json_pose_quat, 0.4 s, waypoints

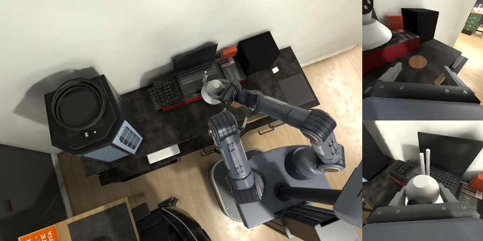R 561 134 212, 67 49 -56, 59 -81 -1, 80. L 416 64 91, 64 -66 -39, -72 -70 0, 110. Camera 198 443 1440, 21 -7 -97, -35 -94 -1
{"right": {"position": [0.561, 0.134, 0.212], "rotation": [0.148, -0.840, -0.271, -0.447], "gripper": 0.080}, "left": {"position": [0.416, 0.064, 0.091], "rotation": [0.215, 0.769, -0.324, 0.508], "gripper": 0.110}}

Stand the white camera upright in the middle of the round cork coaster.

{"right": {"position": [0.511, 0.022, 0.202], "rotation": [0.135, -0.845, -0.255, -0.450], "gripper": 0.070}, "left": {"position": [0.416, 0.063, 0.091], "rotation": [0.214, 0.769, -0.324, 0.508]}}
